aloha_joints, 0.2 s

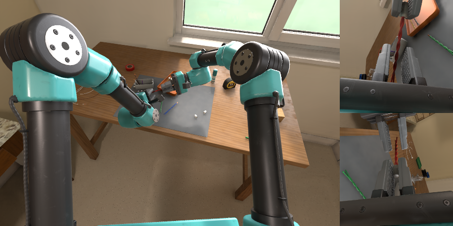R joints -4 56 72 59 76 -12, 679 -8 154, -17 96 -23, 30 27 92, 11. L joints -17 45 125 2 -61 91, 656 61 141, 92 -34 -20, -30 -27 -91, 21. Camera 48 -4 696, 66 -3 -75, -5 -100 0
[-0.300, 0.782, 2.177, 0.035, -1.073, 1.584, 0.23, -0.076, 0.978, 1.255, 1.033, 1.322, -0.213, 0.12]

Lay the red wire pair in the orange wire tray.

[-0.284, 0.748, 2.175, -0.004, -0.952, 1.642, 0.23, -0.078, 0.978, 1.255, 1.029, 1.320, -0.661, 0.00]
